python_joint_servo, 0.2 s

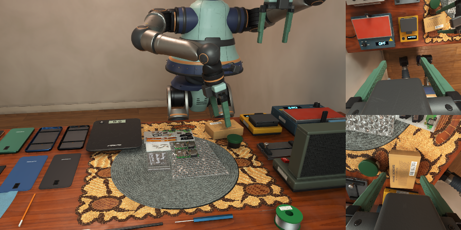R joints 82 21 -88 66 -83 77 -55, 532 -67 810, -5 27 -96, -99 -15 1, 80. L joints 115 28 -88 86 112 -105 61, 443 121 1057, 0 0 -100, 0 -100 0, 80. Torso joints 263. Camera 1332 -350 1186, -91 13 -40, 14 99 1
right.servo_j([1.430, 0.361, -1.535, 1.153, -1.452, 1.350, -0.964])
right.gripper.move(0.080)
left.servo_j([2.012, 0.483, -1.540, 1.494, 1.951, -1.827, 1.068])
left.gripper.move(0.080)
torso.move(0.263)

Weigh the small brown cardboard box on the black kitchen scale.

right.servo_j([1.387, 0.330, -1.549, 1.114, -1.474, 1.308, -0.984])
